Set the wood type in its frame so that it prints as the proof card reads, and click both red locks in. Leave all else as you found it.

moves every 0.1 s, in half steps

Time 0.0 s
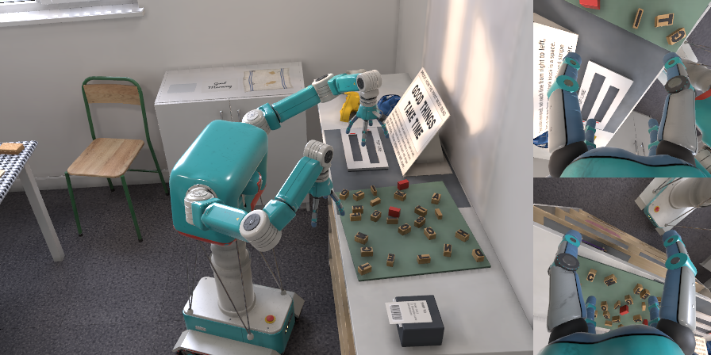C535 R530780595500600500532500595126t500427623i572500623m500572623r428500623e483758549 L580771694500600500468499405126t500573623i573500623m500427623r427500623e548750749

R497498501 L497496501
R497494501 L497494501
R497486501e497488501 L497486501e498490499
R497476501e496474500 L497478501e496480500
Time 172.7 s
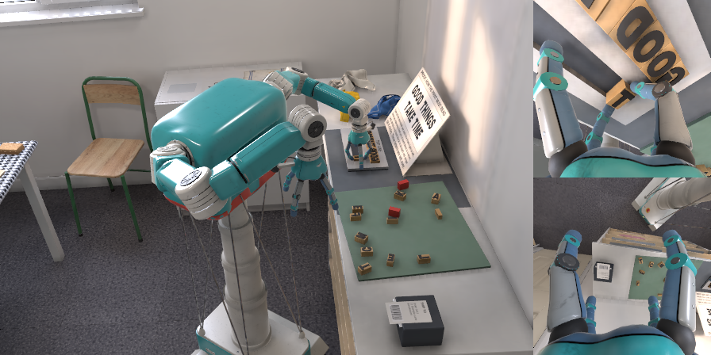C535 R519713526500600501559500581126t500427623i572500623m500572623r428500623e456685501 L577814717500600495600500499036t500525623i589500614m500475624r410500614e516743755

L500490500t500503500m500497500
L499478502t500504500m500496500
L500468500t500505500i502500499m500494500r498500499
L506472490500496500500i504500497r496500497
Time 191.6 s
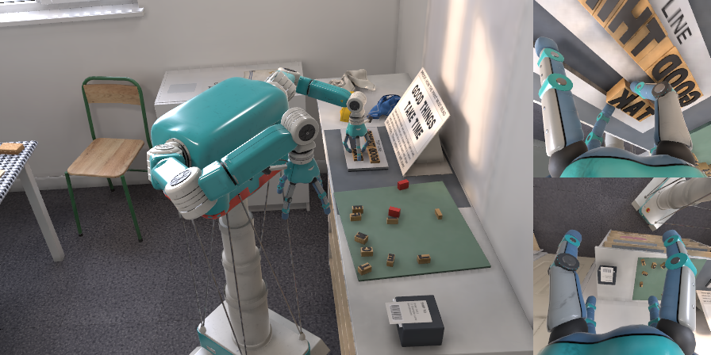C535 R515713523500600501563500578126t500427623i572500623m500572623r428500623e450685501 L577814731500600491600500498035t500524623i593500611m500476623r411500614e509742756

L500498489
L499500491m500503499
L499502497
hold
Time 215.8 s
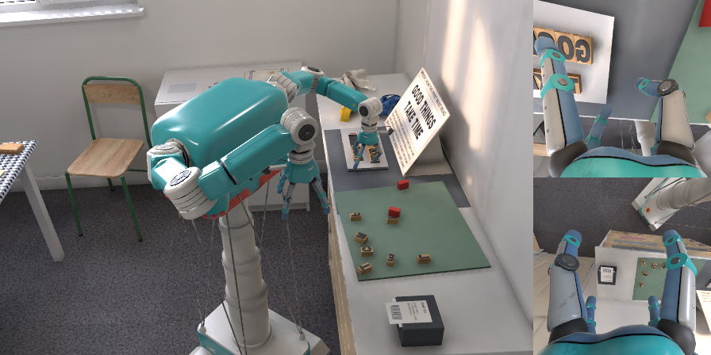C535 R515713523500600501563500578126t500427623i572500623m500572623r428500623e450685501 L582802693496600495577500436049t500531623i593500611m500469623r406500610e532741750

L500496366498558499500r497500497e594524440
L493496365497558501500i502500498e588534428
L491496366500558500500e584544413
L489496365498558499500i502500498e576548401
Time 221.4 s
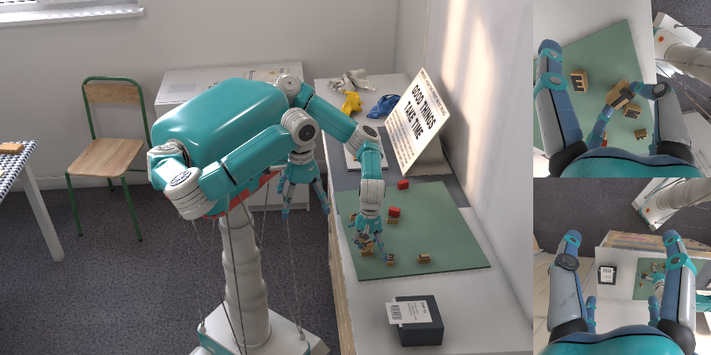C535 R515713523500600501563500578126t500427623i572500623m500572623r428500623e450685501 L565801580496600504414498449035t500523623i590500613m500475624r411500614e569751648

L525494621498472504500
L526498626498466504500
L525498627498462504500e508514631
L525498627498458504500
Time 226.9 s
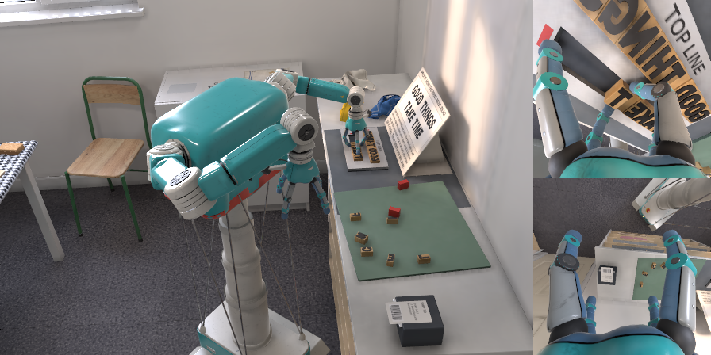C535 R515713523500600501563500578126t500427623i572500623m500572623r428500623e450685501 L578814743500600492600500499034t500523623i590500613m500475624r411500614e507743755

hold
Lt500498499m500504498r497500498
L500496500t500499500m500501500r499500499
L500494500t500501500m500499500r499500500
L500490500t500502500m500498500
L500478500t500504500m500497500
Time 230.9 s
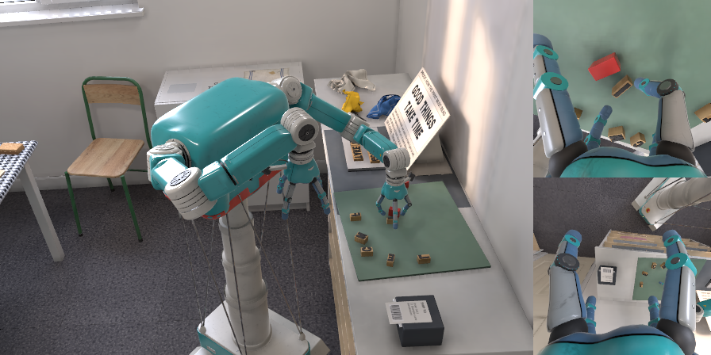C535 R515713523500600501563500578126t500427623i572500623m500572623r428500623e450685501 L593809621499600495599500490049t500531623i596500608m500469623r410500614e567763691

L496528500t500495500m500503501r494500495
L497520501t500494500m500504501
L500508500m500505500
L500502500t500494500m500506500
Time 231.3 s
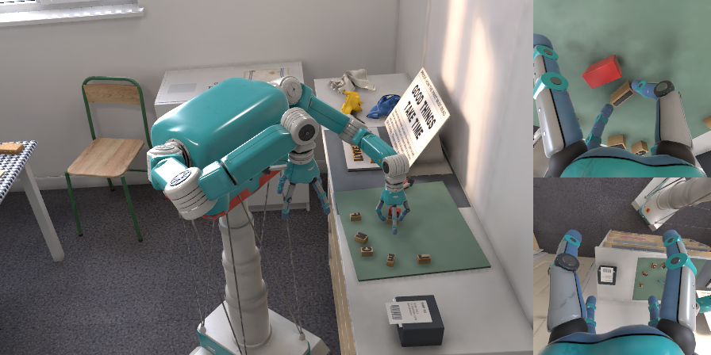C535 R515713523500600501563500578126t500427623i572500623m500572623r428500623e450685501 L593814621499600495599500490040t500526623i596500608m500472624r405500610e566765690

Lt500494500m500506500
L497496501t500494500m500506500r499500499
L497494501t500498499m500504498
L499486502t500498498i498500502r501500501
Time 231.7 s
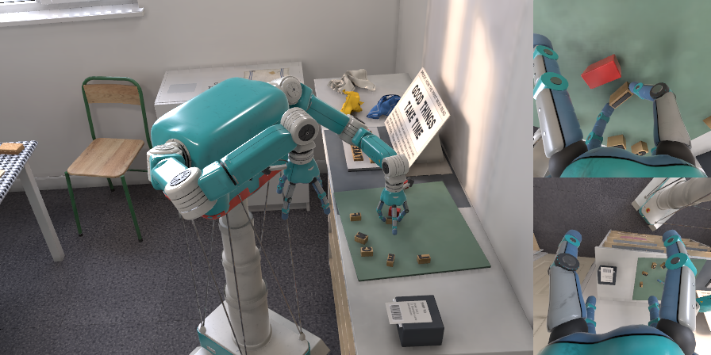C535 R515713523500600501563500578126t500427623i572500623m500572623r428500623e450685501 L593814620499600495599500490034t500523624i596500608m500475624r404500609e566765690

L499474502i497500502r502500501
L500464500i497500502r502500502
L500460500i498500502m500504499
L497466501i497500502r503500502
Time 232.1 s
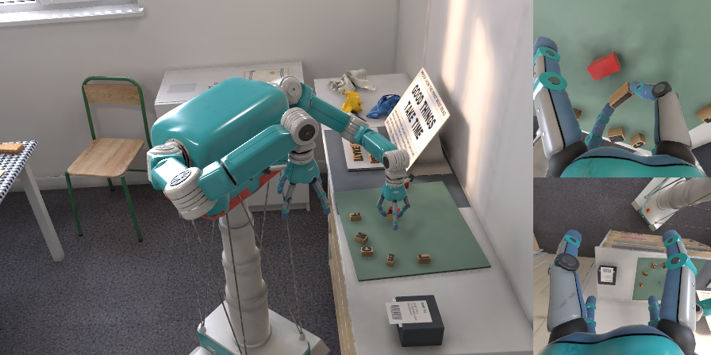C535 R515713523500600501563500578126t500427623i572500623m500572623r428500623e450685501 L593808620500600495599500490035t500523623i593500611m500475623r406500611e567763691

L497478501i497500503r501500501
L499486502
Lr502500501
Li501500499r501500500
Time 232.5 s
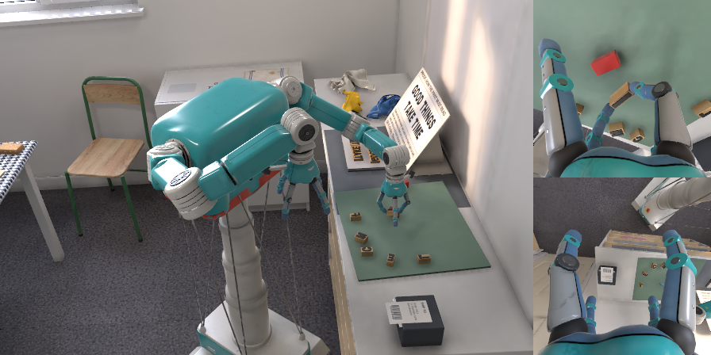C535 R515713523500600501563500578126t500427623i572500623m500572623r428500623e450685501 L593805621500600495599500490035t500523623i591500613m500475623r408500612e568762691

hold
L499496502r501500500
L498486514
L500476532
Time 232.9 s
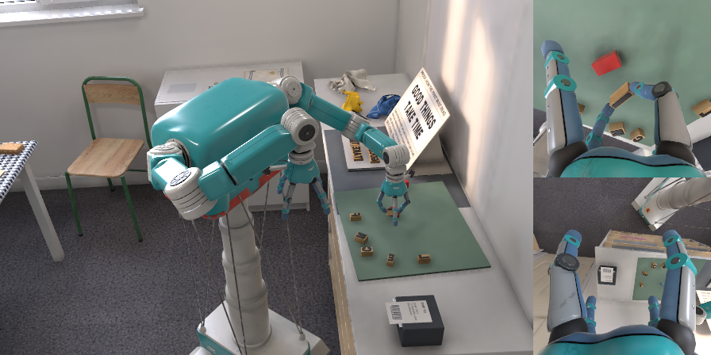C535 R515713523500600501563500578126t500427623i572500623m500572623r428500623e450685501 L593804622499600495599500490035t500523623i590500614m500475623r410500613e568761692

L502476564499498497500
L501484591500498496500
L500490615500498496500e467484605
L499494627498498495500
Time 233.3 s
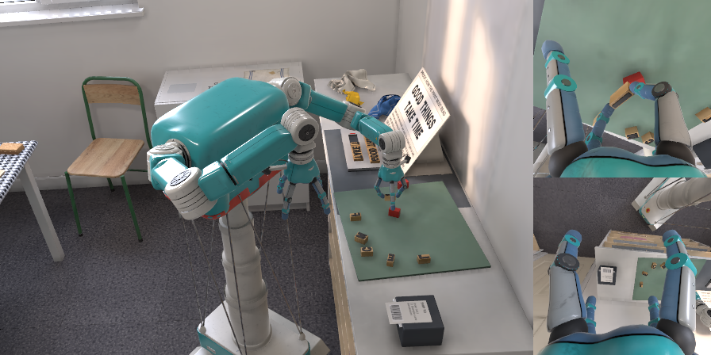C535 R515713523500600501563500578126t500427623i572500623m500572623r428500623e450685501 L593801640502600494600497491035t500523623i590500614m500475623r411500613e564758709

L497496633498498495500
L494496634500498496500
L490496634500498496500
L488496634500496494500e423446598
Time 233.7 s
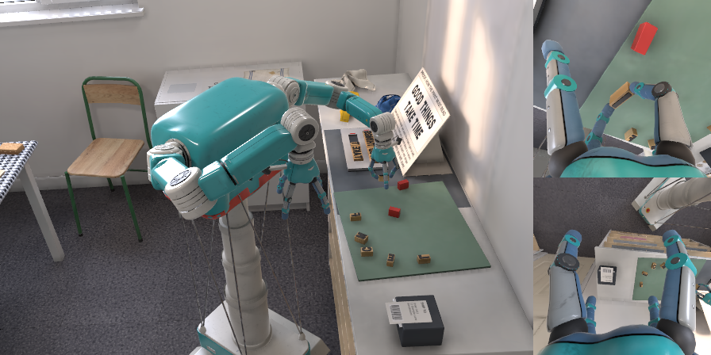C535 R515713523500600501563500578126t500427623i572500623m500572623r428500623e450685501 L592801669506600493600493493035t500523623i590500614m500475623r411500613e551747735

L485498635500496494500e413450585
L483498634500498496500e407454574
L481498635500498496500e403462561
L477498633502498496500
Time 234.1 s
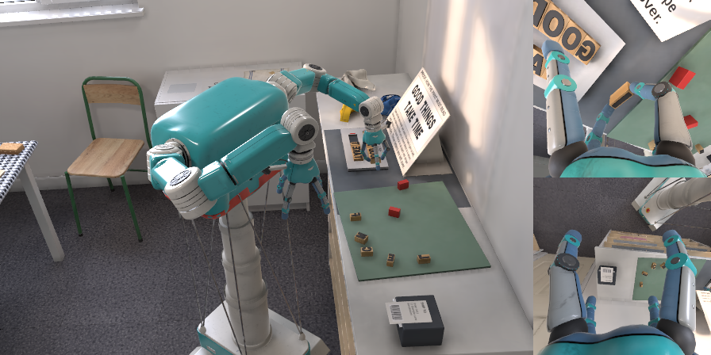C535 R515713523500600501563500578126t500427623i572500623m500572623r428500623e450685501 L589801698511599492599489495035t500523623i590500614m500475623r411500613e531738752

L475498633502496494500
L473498632500496494500
L469504632500498496500e406498517
L468508630500498496500e409536499
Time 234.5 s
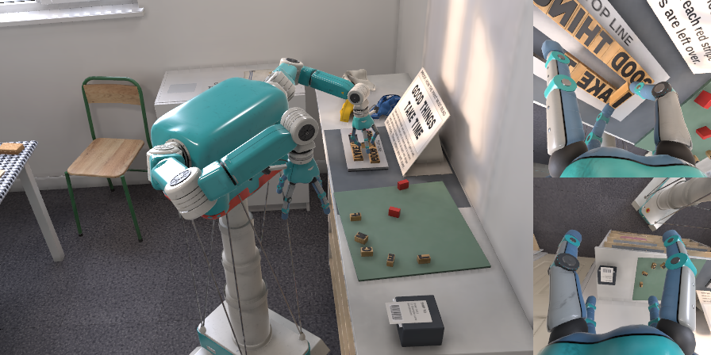C535 R515713523500600501563500578126t500427623i572500623m500572623r428500623e450685501 L584801727515599492599485497035t500523623i590500614m500475623r411500613e510734758

L469516617502498496500e422548489
L470522598502498496500e446528490
L481520568
L488514540
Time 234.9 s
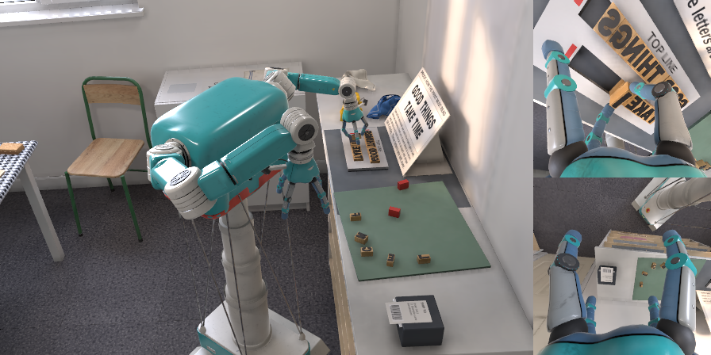C535 R515713523500600501563500578126t500427623i572500623m500572623r428500623e450685501 L578806748518598492598482498035t500523623i590500614m500475623r411500613e497741757

L494506519
L498498506501498498500
hold
hold
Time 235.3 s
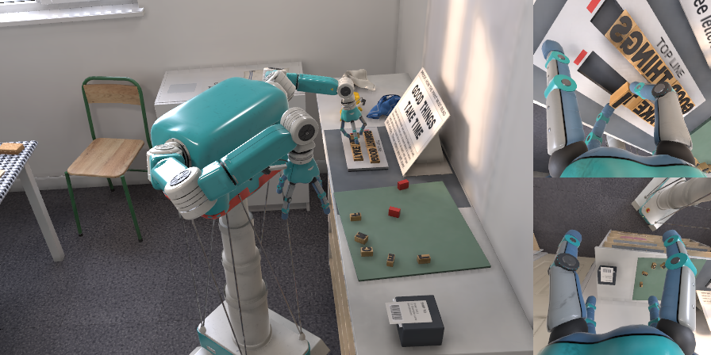C535 R515713523500600501563500578126t500427623i572500623m500572623r428500623e450685501 L578807751518598492598481499035t500523623i590500614m500475623r411500613e496741756

hold
L500498500
hold
L500498500
hold
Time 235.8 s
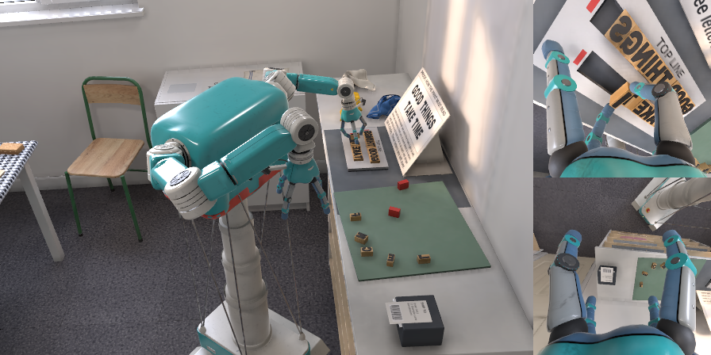C535 R515713523500600501563500578126t500427623i572500623m500572623r428500623e450685501 L578807750518598492598481499035t500523623i590500614m500475623r411500613e496741756

L500498500
hold
hold
L499508497
L498518495499502502500
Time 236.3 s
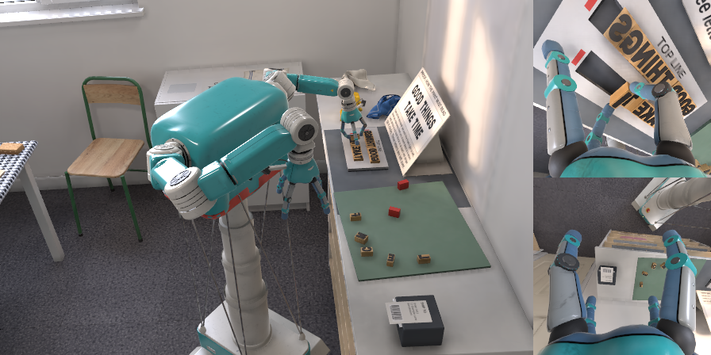C535 R515713523500600501563500578126t500427623i572500623m500572623r428500623e450685501 L578809750518598492598482499035t500523623i590500614m500475623r411500613e496741756

L499518497
L498514499
L496510500
L496504500
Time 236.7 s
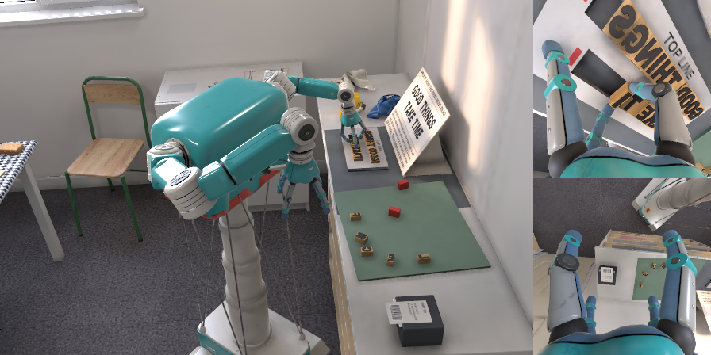C535 R515713523500600501563500578126t500427623i572500623m500572623r428500623e450685501 L577812750517598492598482498035t500523623i590500614m500475623r411500613e497743756

L496500500
L494500500500500504500
L498502499500500515500
L506504500500500526500
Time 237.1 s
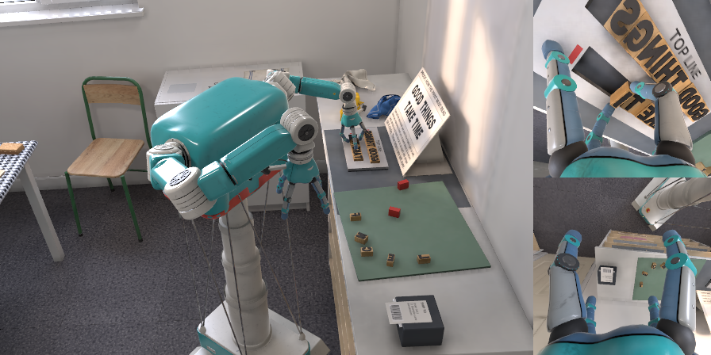C535 R514713523500600501563500578126t500427623i572500623m500572623r428500623e450685501 L577813750510599492599490498035t500524623i590500614m500476623r411500613e499743756

L509506499499500523500
L508504497500500515500
L503500493501500507500
L500496489
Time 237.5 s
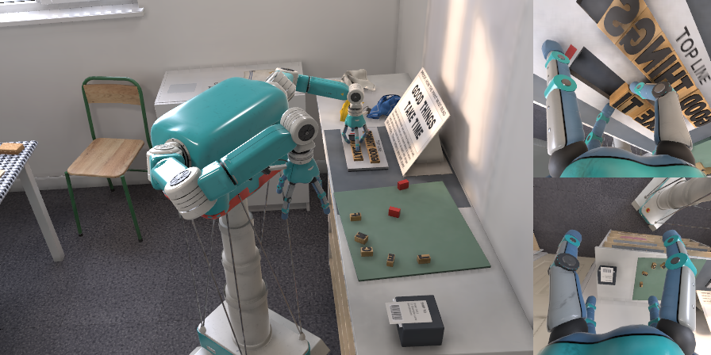C535 R515713523500600501563500578126t500427623i572500623m500572623r428500623e450685501 L578814749500600492600500498035t500523623i590500614m500475623r411500613e507742756

L499498491
hold
L501500498
hold
hold
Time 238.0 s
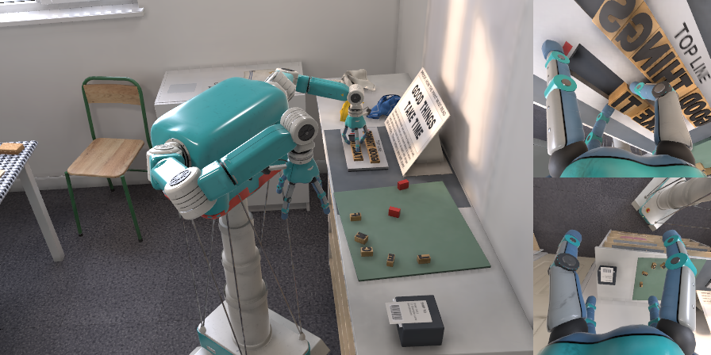C535 R515713523500600501563500578126t500427623i572500623m500572623r428500623e450685501 L578814748500600492600500498035t500523623i590500614m500475623r411500613e507742756

hold
L500496500t500499500i502500499m500502499
L500494500t500501500i501500500m500501500
L500494500t500502500m500499500
L500490500t500503500m500497500
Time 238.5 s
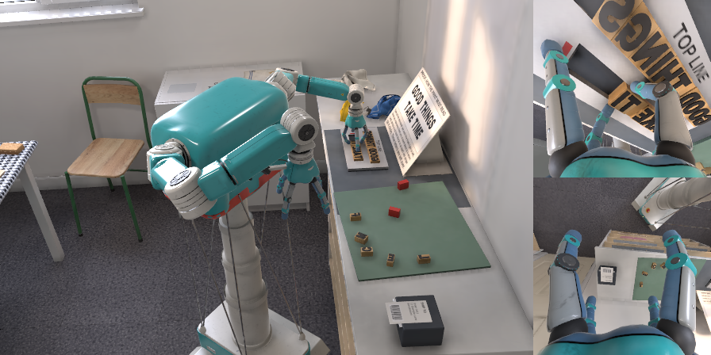C535 R515713523500600501563500578126t500427623i572500623m500572623r428500623e450685501 L578814748500600492600500498037t500525623i590500614m500474623r411500613e507742756

L500478500t500504500m500496500
L498466499t500505500i502500498m500495500r498500499
L500456489500508500500t500504500i505500496r496500498
L501452472500522500500t500503500i504500497r496500497
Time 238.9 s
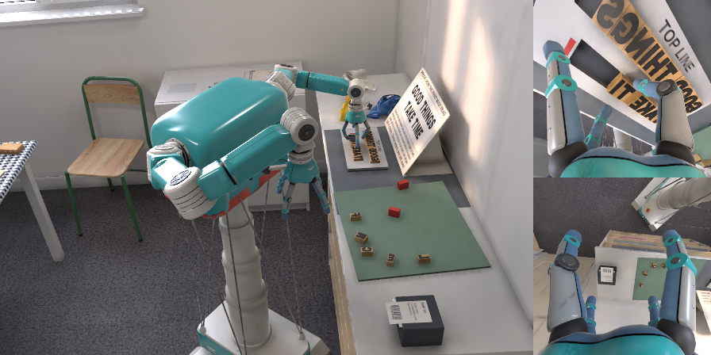C535 R515713523500600501563500578126t500427623i572500623m500572623r428500623e450685501 L578806746500600492600500493047t500530623i590500614m500469623r407500611e507739757

L504458443500542500500r496500497
L507472416499560502500i504500497r498500498
L507486395499574502500i504500497r498500498
L508494382500584500500r497500497
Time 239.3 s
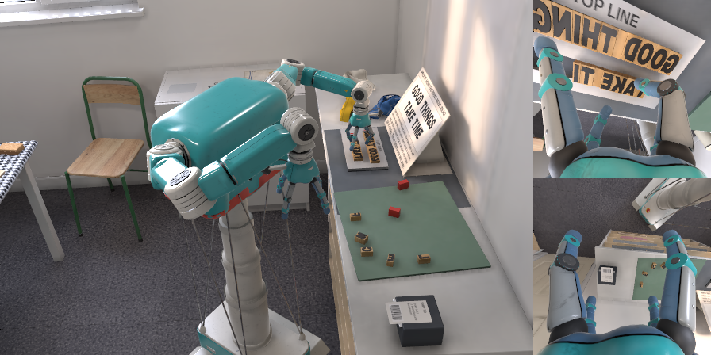C535 R515713523500600501563500578126t500427623i572500623m500572623r428500623e450685501 L579802726496600494585500447049t500531623i594500611m500469623r407500611e514735757

L506496377500588500500e572500484
L507496375500588500500i502500498r498500498e581502477
L505496374498588499500e588500470
L502496375498588499500e592500460
